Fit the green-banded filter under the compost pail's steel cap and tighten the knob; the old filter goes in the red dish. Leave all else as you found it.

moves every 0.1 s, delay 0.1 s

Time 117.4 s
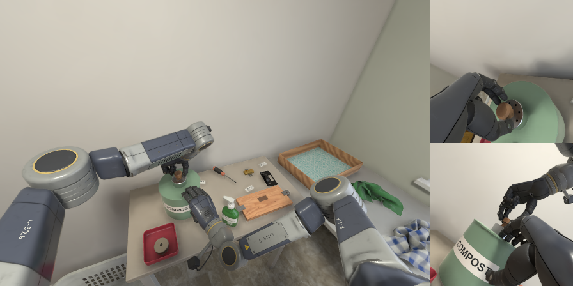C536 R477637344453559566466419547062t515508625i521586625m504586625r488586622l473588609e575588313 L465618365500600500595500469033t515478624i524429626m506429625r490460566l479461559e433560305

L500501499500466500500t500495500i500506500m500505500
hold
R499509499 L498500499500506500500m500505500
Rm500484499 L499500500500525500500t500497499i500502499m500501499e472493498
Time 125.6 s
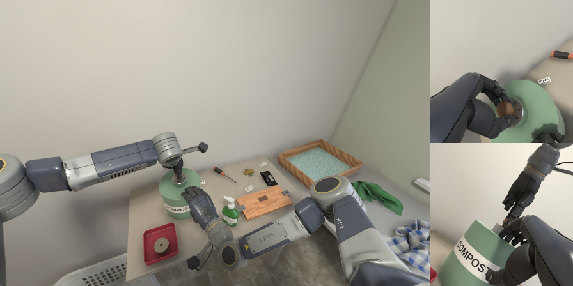C536 R476637344452559566465419547062t515508625i521586626m504586625r488586622l473588609e575588313 L465619365500600500527500404021t518471624i524435625m506435625r490457556l478459551e408557295

Ri500491499 L500499500500515500500
Rm501483498 L500499500500514500500
Ri500491499 L500499500500509500500t495468486
hold
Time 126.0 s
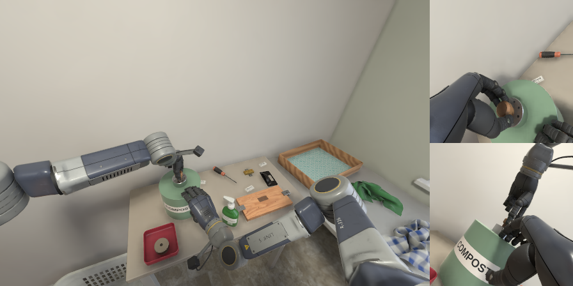C536 R476637344453559566465419547062t515508625i521585625m504585625r488586622l473588609e575588313 L465619365500600500508500400021t518471624i524435625m506435625r490457556l478459551e404558292

hold
L500499500500509500500e495498496
L500499500500516500500t493468486
L500499500500512500500
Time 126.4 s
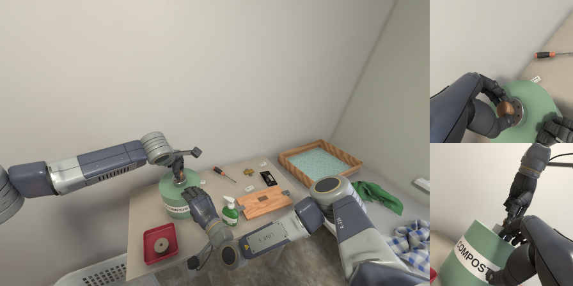C536 R476637344453559566465419547062t515508625i521585625m505586625r488586622l473588609e575588313 L465619365500600500496500400021t518471624i524435625m506435625r490457556l478459551e402558291

hold
hold
L500499500500507500500
Rm499483497 L500499500500512500500
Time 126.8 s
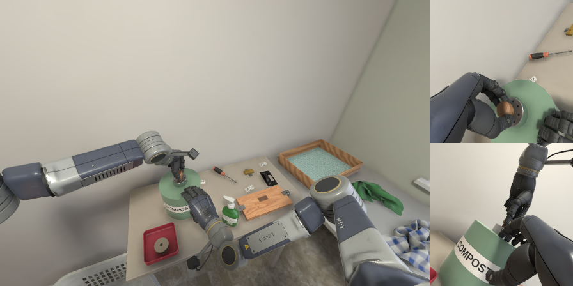C536 R476637344453559566465419547062t515508625i521585625m505586625r488586622l473588609e575588313 L465619365499600500492500400021t518471624i524435625m506435625r490457556l478459551e401558290

L500499500500509499500t491468486
hold
L501499500500502500500
hold
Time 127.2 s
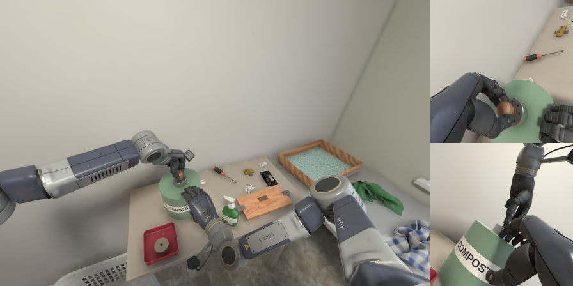C536 R476637344452559565465419547062t515508625i521585625m504585625r488586622l473588609e575588313 L465619365500600500483500402021t519471624i524435625m505436625r490457556l478459551e400560289

L500499500500502500500
L500499500500507500500t489468486
L500499500500511500500
Ri499491500 L500499500500508500500
L500499500500504500500
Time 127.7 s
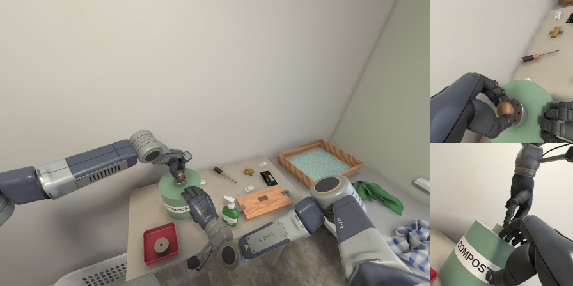C536 R476637344452559565465419547062t515508625i521585625m504585625r488586622l473588609e575588313 L465619365500600500475500403021t518471624i524435625m505436625r490457556l478459551e399561288

hold
hold
L501499500500507500500e499499499
L501499500500511500500
